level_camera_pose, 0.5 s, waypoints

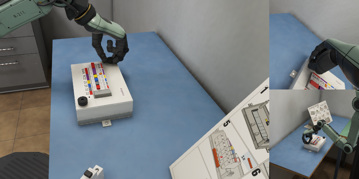R -70 372 651, 0 100 0, 94 0 34, 13, tips 25 39 148, 32 73 150, 8 70 149, -14 50 68. Base. Camera 451, 2 61 79, 100 -3 0
R483593413500600500594500534013t500500500i500500500m500500500r500500500 B500500500

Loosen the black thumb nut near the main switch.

R482593413500600500579500562000t496539482i495480492m499483491r500501499
